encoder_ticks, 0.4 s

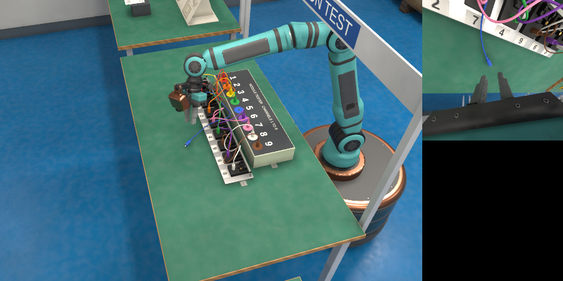R joints 2 13 91 24 68 -50, 820 54 911, 17 37 -91, -66 73 18, 24. Base. Camera 925 1175 1962, -11 -68 -72, -99 17 0
2074,2195,3087,2322,2822,1476,24,0,0,2048

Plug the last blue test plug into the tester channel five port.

2022,2220,3076,2173,2813,1428,24,0,0,2048
